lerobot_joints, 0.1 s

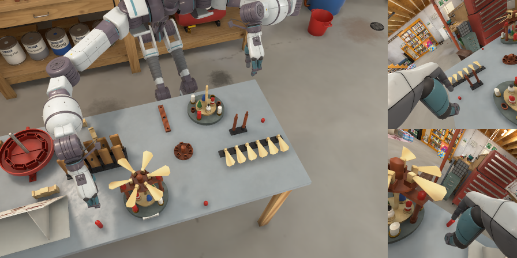R joints 116 62 -72 61 79 -57 5, 912 -657 133, 6 2 -100, 99 -11 5, 25, tips 21 26 153, 22 90 155, 8 54 93. L joints 120 59 -62 128 69 -90 56, 656 194 276, 5 -1 -100, -99 13 -5, 22, tips 21 -28 153, 22 -87 154, 9 -54 93. Torso joints 324. Base. Camera 1475 -479 1299, -50 23 -83, 42 91 0
{"right_j1.pos": 115.5, "right_j2.pos": 62.0, "right_j3.pos": -72.4, "right_j4.pos": 61.1, "right_j5.pos": 79.5, "right_j6.pos": -56.8, "right_j7.pos": 5.2, "right_grip.pos": 21, "right_thumb_x.pos": 21.4, "right_thumb_y.pos": 26.2, "right_thumb_z.pos": 153.3, "right_index_x.pos": 22.1, "right_index_y.pos": 89.7, "right_index_z.pos": 154.7, "right_middle_x.pos": 8.2, "right_middle_y.pos": 54.0, "right_middle_z.pos": 92.5, "left_j1.pos": 120.0, "left_j2.pos": 59.4, "left_j3.pos": -61.6, "left_j4.pos": 127.7, "left_j5.pos": 69.3, "left_j6.pos": -89.5, "left_j7.pos": 56.4, "left_grip.pos": 19, "left_thumb_x.pos": 20.9, "left_thumb_y.pos": -28.2, "left_thumb_z.pos": 153.1, "left_index_x.pos": 22.5, "left_index_y.pos": -87.2, "left_index_z.pos": 154.4, "left_middle_x.pos": 8.8, "left_middle_y.pos": -54.2, "left_middle_z.pos": 93.2, "t1.pos": 323.8, "forward.pos": 0.0, "left.pos": 0.0, "turn_left.pos": 0.0}

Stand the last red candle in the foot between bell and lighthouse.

{"right_j1.pos": 115.5, "right_j2.pos": 55.4, "right_j3.pos": -73.7, "right_j4.pos": 49.9, "right_j5.pos": 76.1, "right_j6.pos": -53.4, "right_j7.pos": 6.4, "right_grip.pos": 21, "right_thumb_x.pos": 21.4, "right_thumb_y.pos": 25.9, "right_thumb_z.pos": 152.8, "right_index_x.pos": 22.5, "right_index_y.pos": 89.1, "right_index_z.pos": 154.4, "right_middle_x.pos": 8.1, "right_middle_y.pos": 54.5, "right_middle_z.pos": 92.3, "left_j1.pos": 119.8, "left_j2.pos": 59.5, "left_j3.pos": -61.7, "left_j4.pos": 127.7, "left_j5.pos": 69.3, "left_j6.pos": -89.3, "left_j7.pos": 56.4, "left_grip.pos": 18, "left_thumb_x.pos": 21.0, "left_thumb_y.pos": -28.3, "left_thumb_z.pos": 153.1, "left_index_x.pos": 22.5, "left_index_y.pos": -87.1, "left_index_z.pos": 154.4, "left_middle_x.pos": 8.8, "left_middle_y.pos": -54.2, "left_middle_z.pos": 93.3, "t1.pos": 325.1, "forward.pos": 0.0, "left.pos": 0.0, "turn_left.pos": 0.0}
